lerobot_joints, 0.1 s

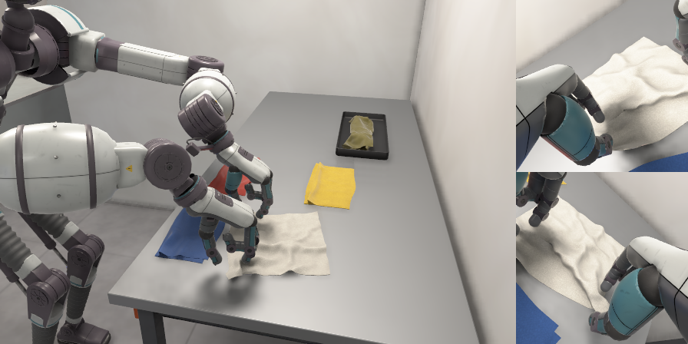R joints 115 60 -94 97 74 -50 24, 813 -320 899, -3 0 -100, 95 32 -3, 20, tips 22 32 153, 22 91 154, 8 54 90. L joints 108 13 -85 89 44 -87 83, 804 -138 899, -3 -2 -100, -99 -14 3, 8, tips 23 -41 151, 23 -84 153, 9 -55 89. Torso joints 405. Base. Camera 1038 -983 1435, -22 87 -44, 97 24 0
{"right_j1.pos": 115.1, "right_j2.pos": 60.3, "right_j3.pos": -93.5, "right_j4.pos": 96.9, "right_j5.pos": 73.6, "right_j6.pos": -49.8, "right_j7.pos": 23.9, "right_grip.pos": 17, "right_thumb_x.pos": 22.0, "right_thumb_y.pos": 32.0, "right_thumb_z.pos": 152.5, "right_index_x.pos": 22.2, "right_index_y.pos": 91.3, "right_index_z.pos": 154.1, "right_middle_x.pos": 8.2, "right_middle_y.pos": 54.2, "right_middle_z.pos": 90.3, "left_j1.pos": 108.0, "left_j2.pos": 13.4, "left_j3.pos": -84.6, "left_j4.pos": 88.9, "left_j5.pos": 43.8, "left_j6.pos": -87.2, "left_j7.pos": 83.1, "left_grip.pos": 7, "left_thumb_x.pos": 22.8, "left_thumb_y.pos": -40.7, "left_thumb_z.pos": 150.6, "left_index_x.pos": 23.4, "left_index_y.pos": -83.9, "left_index_z.pos": 153.1, "left_middle_x.pos": 8.7, "left_middle_y.pos": -54.6, "left_middle_z.pos": 89.1, "t1.pos": 405.3, "forward.pos": 0.0, "left.pos": 0.0, "turn_left.pos": 0.0}

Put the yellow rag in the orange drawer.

{"right_j1.pos": 116.1, "right_j2.pos": 60.4, "right_j3.pos": -93.1, "right_j4.pos": 97.1, "right_j5.pos": 73.8, "right_j6.pos": -51.3, "right_j7.pos": 24.8, "right_grip.pos": 24, "right_thumb_x.pos": 21.6, "right_thumb_y.pos": 24.6, "right_thumb_z.pos": 152.7, "right_index_x.pos": 21.1, "right_index_y.pos": 91.4, "right_index_z.pos": 155.3, "right_middle_x.pos": 8.2, "right_middle_y.pos": 54.2, "right_middle_z.pos": 93.3, "left_j1.pos": 109.3, "left_j2.pos": 13.7, "left_j3.pos": -84.7, "left_j4.pos": 89.2, "left_j5.pos": 45.2, "left_j6.pos": -87.2, "left_j7.pos": 82.5, "left_grip.pos": 27, "left_thumb_x.pos": 21.0, "left_thumb_y.pos": -21.2, "left_thumb_z.pos": 153.1, "left_index_x.pos": 21.4, "left_index_y.pos": -93.9, "left_index_z.pos": 154.8, "left_middle_x.pos": 8.7, "left_middle_y.pos": -54.6, "left_middle_z.pos": 92.1, "t1.pos": 405.8, "forward.pos": -0.1, "left.pos": 0.0, "turn_left.pos": 0.0}
